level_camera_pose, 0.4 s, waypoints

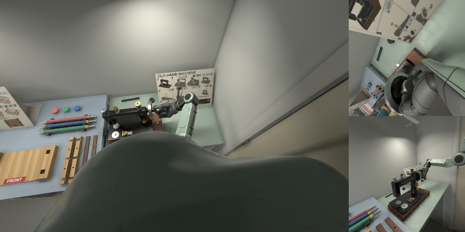R -135 776 449, -99 1 -13, -1 99 13, 18, tips 20 30 129, 24 80 131, 8 54 76, -13 52 67. Base. Camera 982, 0 88 47, 100 0 0
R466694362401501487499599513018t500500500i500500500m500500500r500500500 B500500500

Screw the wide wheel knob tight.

R466694362401501486500600502003t505510496i501490496m500500501 B499500500
